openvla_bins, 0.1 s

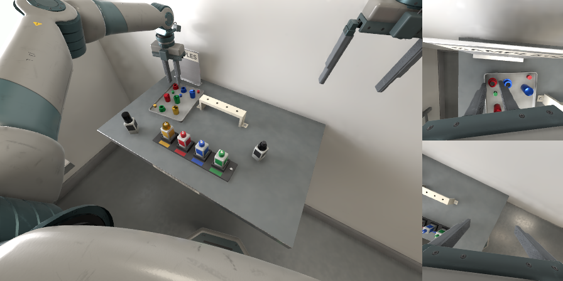R 364 -153 438, 0 58 81, 97 20 -14, 128. L -175 -286 806, 0 58 81, 95 24 -18, 36. Base. Camera 537, 0 -58 -81

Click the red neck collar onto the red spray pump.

128 128 128 128 128 128 255 128 130 130 128 128 128 71 128 128 128
